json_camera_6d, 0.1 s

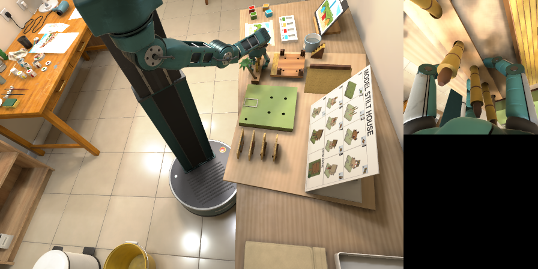R 298 -372 1294, 20 52 83, 24 80 -55, 47, tips 0 -30 152, 31 18 152, -26 15 151. Base. Camera 975, -20 -51 -83
{"arm": {"position": [0.298, -0.372, 1.294], "rotation": [0.950, -0.308, -0.041, 0.235, 0.799, -0.554], "gripper": 0.047, "thumb": [0.000, -0.030, 0.152], "index": [0.031, 0.018, 0.152], "middle": [-0.026, 0.015, 0.151]}, "base": [0.000, 0.000, 0.000]}

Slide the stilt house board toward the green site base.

{"arm": {"position": [0.298, -0.370, 1.293], "rotation": [0.950, -0.308, -0.042, 0.235, 0.799, -0.554], "gripper": 0.028, "thumb": [0.000, -0.010, 0.144], "index": [0.001, 0.001, 0.138], "middle": [-0.003, 0.002, 0.140]}, "base": [0.000, 0.000, 0.000]}
